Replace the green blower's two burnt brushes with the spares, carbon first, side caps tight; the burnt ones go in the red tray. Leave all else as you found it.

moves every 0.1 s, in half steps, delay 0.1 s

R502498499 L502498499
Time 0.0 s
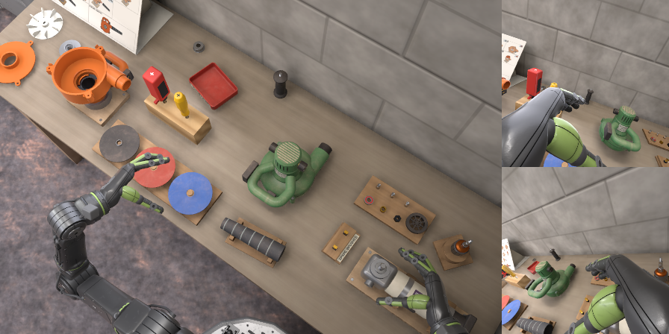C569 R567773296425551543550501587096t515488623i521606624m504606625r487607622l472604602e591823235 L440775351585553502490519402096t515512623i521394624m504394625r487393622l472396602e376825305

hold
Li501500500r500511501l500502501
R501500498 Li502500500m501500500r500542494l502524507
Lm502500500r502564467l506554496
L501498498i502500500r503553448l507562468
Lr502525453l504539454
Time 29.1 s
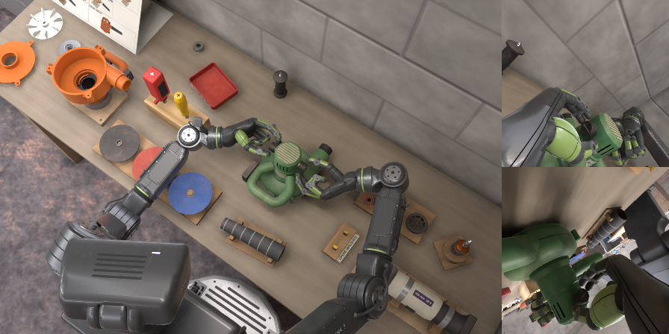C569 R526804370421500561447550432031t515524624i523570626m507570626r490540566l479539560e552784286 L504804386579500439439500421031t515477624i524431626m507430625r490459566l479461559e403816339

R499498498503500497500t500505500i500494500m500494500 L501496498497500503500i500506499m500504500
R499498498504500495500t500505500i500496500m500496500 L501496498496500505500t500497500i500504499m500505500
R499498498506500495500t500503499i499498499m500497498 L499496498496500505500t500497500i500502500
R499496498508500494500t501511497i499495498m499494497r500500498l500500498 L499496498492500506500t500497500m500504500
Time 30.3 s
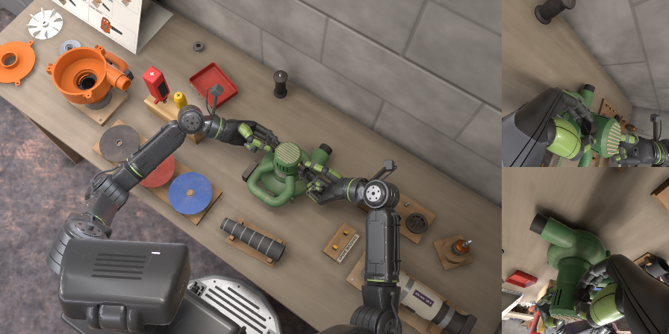C569 R526804370421500561490599487016t516531624i524561625m506562625r490540561l479540555e558789268 L504804386579500438460423449015t515469624i524439625m505439625r490460562l480461556e398804356

R501496498580498436500t500519493m500490496l500501498 L498498499420500564500t502482494i499509497m500507497l500500498
R501498496579500438500r500501498l500501498 L499498498420500564500t501485496i499507498m500506498r500499497l500500498
R499498496579500440500t500518494i499493497r500501498 L499498498423500562500t501487496i499506498m500505498l500499498
R499498498571500444500t500517494m500491496l500501499e478528454 L499498498431502556500t501488497m500504498r500499498
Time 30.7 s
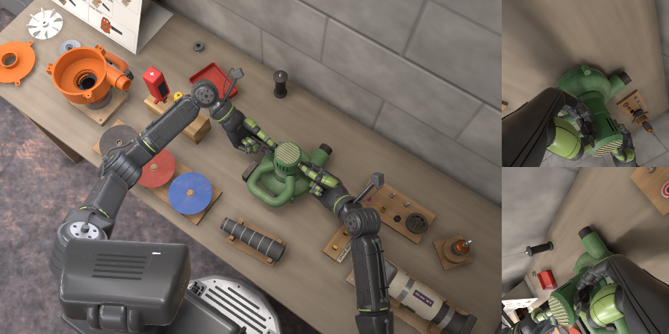C569 R526803370420500561534583544016t516531624i523561625m506562625r490541558l479541552e557796253 L504804386579500439504400504016t515470624i524439625m506439625r490460559l479460553e410793368

R499498498561500451500i499493498r499501499 L499498498439502549500t501489497i499505498m500504498r499499498l500499499
R499496498554500460500r499501499e498504480 L497498497447500543500l500499499e560456516
R499498498540500470500t500516495 L497496497462500530500t502487496i499506498m500505498r499499499
R501498498519502485500t499511497i499495499m500493498r500501499 L497496497483500514500t502485496i499507498m500506498r500499499l500499499
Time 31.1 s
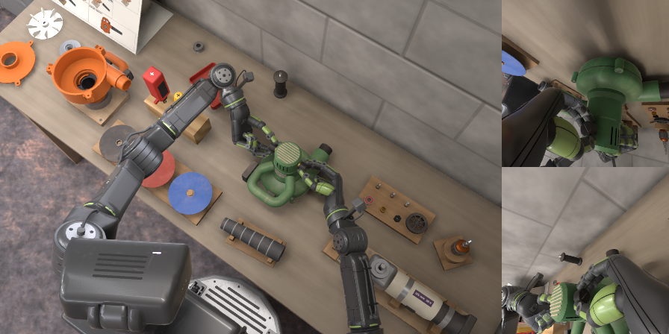C569 R526803370420500561556537574016t516531624i524561625m506563625r490542556l478542551e554800246 L504804386579500438538421548016t514470624i524439625m506439625r490458557l479459552e424784372

Ri499496499 L497498497497500503500t502484495i498508498m500507497
Rt499514495 Lt502483494i498509497m500508497
Rt499511497i499497499m500495498
Rt500506499i500498500m500497499 Lt501491498i499504499m500504499
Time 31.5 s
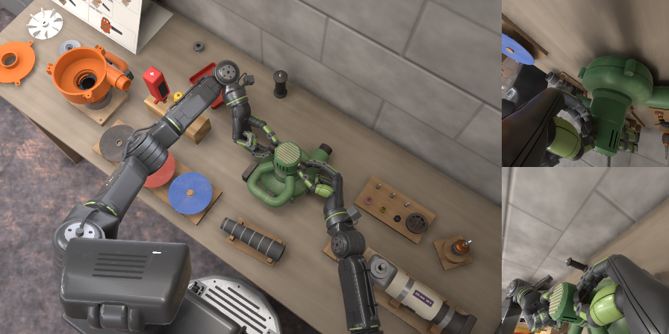C569 R526803370421500561559526576017t515530624i524561625m506563625r490543556l478542551e554800245 L504804386579500439543428554016t515470624i524439625m506439625r490457556l478458551e427782373

R499498498498500501500t501500500i500499500m500499500 L499498498503500497500t500500501i501500500m500499500
R498498499494500505500t500498500i500502500m500502500 L499498498506500493500t500502500i500497500m500497500
R498496499491500508500t500496500i500504500m500504500e505494506 L499498498511500491500t500504500i500496500m500495500e486500504
R496496499475500522500t500494500i500508500m500507500r500499502l500499501 L499498498525500478500t500505499i500492500m500492500r500501502l500501501
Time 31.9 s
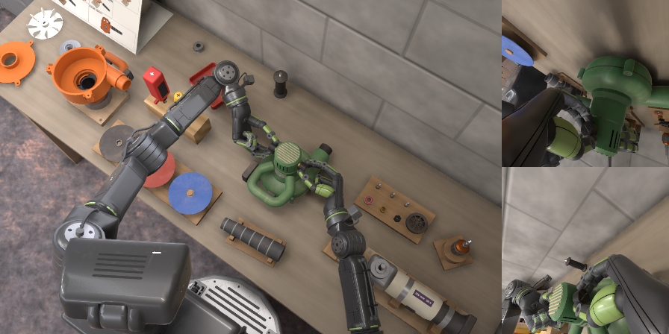C569 R526803370421500561559529575019t515528624i524561625m506563626r490543556l478542551e554800245 L504804386579500438542426553019t515472625i524438625m506438625r490457556l478458551e426782373

R499498498448500541500t500495500i500507500m500506500r500497503l500499503 L498498499550500459500t500505500r500503503l501502505
R498498499429500556500t500498500r500498506l500499503 L498498499569500444500t500502500i500496500m500496500r500502506l500502504
R498496499423500560500r500499504l501498506 L498498499577500438500r500501504l501502504
R498498499421500562500r500500503l500500503 L498498499577500438500r500500503l500501504
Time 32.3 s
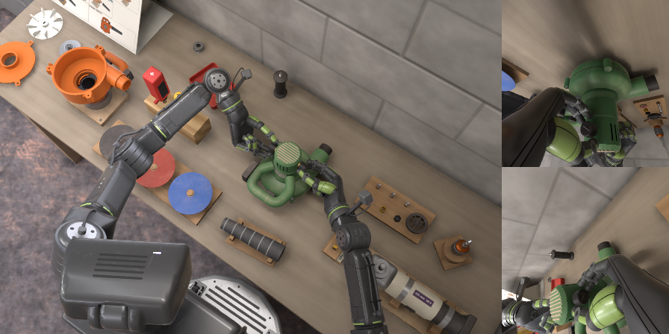C569 R526803370421500561546566559032t515523624i524569625m506570626r490540559l478541553e556798249 L504804386579500438519405524031t515477624i524430625m506430625r490460559l478460554e414788371

R501500498420500564500r500500502l500500503 L498498499577500438500r500500502l501500504
R501500498420500564500r500500502l500500502 L500498500578500436500r500500502
R499500498421500562500r500500502 L500496500578500436500r500500502
R499500498421500562500r500500502 L499496498575498437500r500500502l500500501
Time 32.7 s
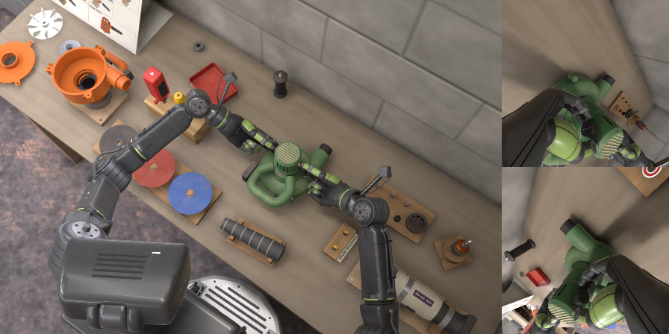C569 R526803370421500561505600507032t515523624i524569625m506570626r490540563l478540558e559791262 L504804386578500438474410466031t515476624i524430625m506430625r490460563l479461558e399798363

R499500498425500561500r500500502l501500501 L499498498573498438500r500500502
R497500497428500558500r500500502 L499498498572500442500r500500502
R497500497431500555500 L501498498569500445500
R499498498436500552500 L501498498564498448500e554546431
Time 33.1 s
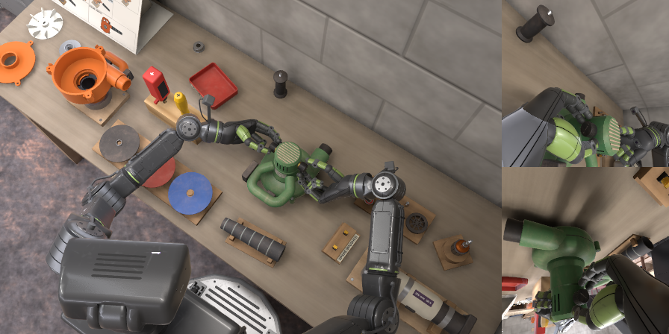C569 R526804370421500562463580453032t515523624i524569625m506570626r490540565l479539559e556786277 L504804386578500438443460428031t515476624i524430625m506430625r490460565l479461559e395809349

R499498498456498535500 L501498498544498463500
L501498496519500485500
hold
hold
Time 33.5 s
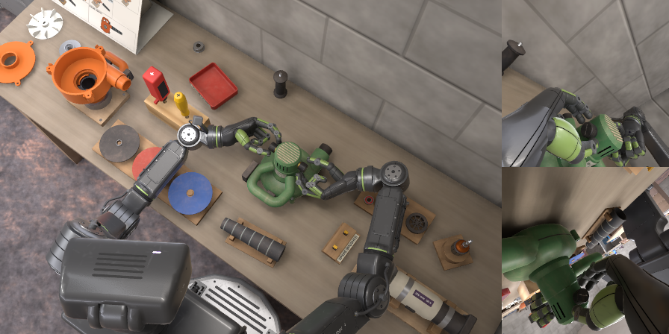C569 R526804370421500561447549431032t515523624i524569625m506570626r490540566l479539559e552783287 L504804387579500439439500421031t515476624i524430625m506430625r490460566l479461559e403815339

R499500498502502499500t500504500i500497500m500496500 L499498498498500501500t500497500i500503500m500503500
R501500498503502497500t500505500i500495500m500494500 L499500498497500503500t500496500i500504500m500504500
R501500498505500497500t500505500 L499500498497500503500t500496500i500504500m500504500
R498498499506500495500t500504500i500495500m500494500 L499498498495500503500t500496500i500504500m500504500
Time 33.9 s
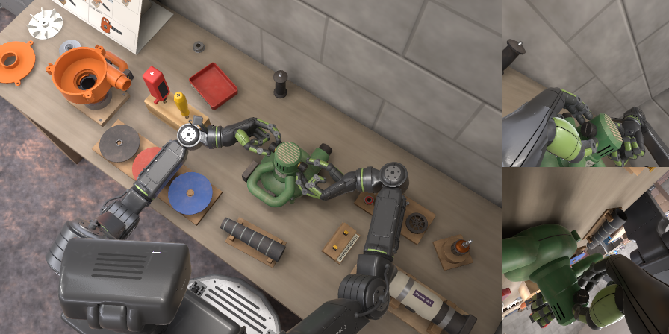C569 R526804370421500561447551432026t515526624i524567625m506567626r490540566l479539559e552784286 L504804387579500439439498421027t515474624i524433625m506432625r490460566l479461559e402815340

R498498499508500494500t500504500i500496500 L499498498492500506500t500496500i500504500m500504500
R499498498514500488500t500506498i499497499m500496498 L499498498486500512500t500501500i500499500m500499500
R499496498533500472500t502521493i498492497m499490495r500500498l500500498 L498496499467500528500t501491498i499503499m500503499r500500499l500500499e481484530
R500496500553500457500t503532486i498487494m499485492r500500497 L498496499447500543500t502481493i498508497m500507496r500500497l500500497
